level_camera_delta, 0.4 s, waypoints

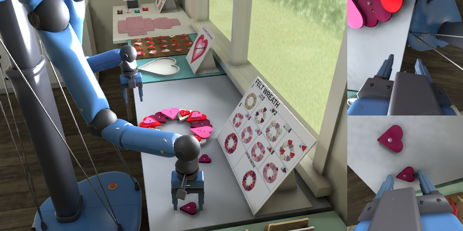R 13 775 709, 0 100 0, 100 0 -4, 68. L -218 728 1322, 0 100 0, -98 0 -18, 61. Base. Camera 795, -2 53 85, 100 4 0

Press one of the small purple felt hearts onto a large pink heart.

R500506500500500500476 L500500500500500500500 B500500500
